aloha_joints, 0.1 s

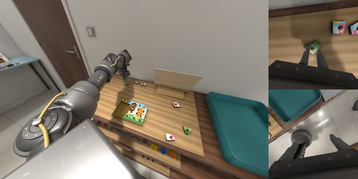R joints -17 138 27 111 -73 42 137, 421 -426 321, 0 0 -100, 0 -100 0, 110. L joints 96 36 -142 24 -60 46 -89, 634 618 62, 12 0 -99, -2 -100 0, 24. Torso joints 662. Base. Head 41 39. Camera 115 56 568, 59 50 -64, 65 -76 0
[1.668, 0.621, -2.477, 0.416, -1.056, 0.807, -1.560, 0.22, -0.295, 2.402, 0.480, 1.937, -1.273, 0.740, 2.386, 1.00, 0.662, 0.000, 0.000, 0.000, 0.709, 0.689]

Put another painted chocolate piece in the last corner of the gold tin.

[1.658, 0.618, -2.482, 0.409, -1.043, 0.814, -1.552, 0.22, -0.295, 2.403, 0.480, 1.937, -1.273, 0.740, 2.385, 1.00, 0.662, 0.000, 0.000, 0.000, 0.709, 0.689]
